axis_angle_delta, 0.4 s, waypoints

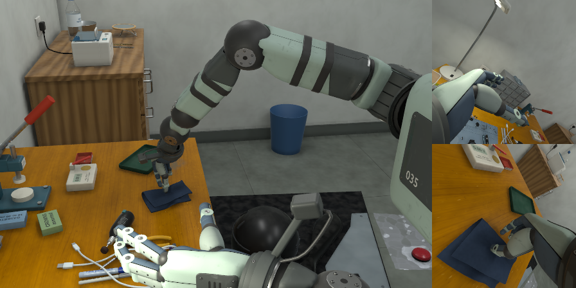R 519 -487 22, -4 12 -99, 30 -94 -12, 17, tips 13 19 105, 13 60 106, 5 37 62, -9 34 56. L 523 110 334, 32 -95 3, -95 -32 4, 81, tips 13 10 103, 18 -89 104, 3 -89 105, -11 -90 102. Camera 527 520 628, -13 -89 -44, -99 14 0

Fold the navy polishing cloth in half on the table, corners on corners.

right position: 0.0 0.0 -0.8; rotation: 0.01 -0.10 -0.99 0.9; thumb: 0.0 0.0 0.0; index: 0.1 0.0 0.0; middle: 0.0 0.0 0.0; ring: 0.0 0.0 0.0
left position: 0.0 0.0 0.0
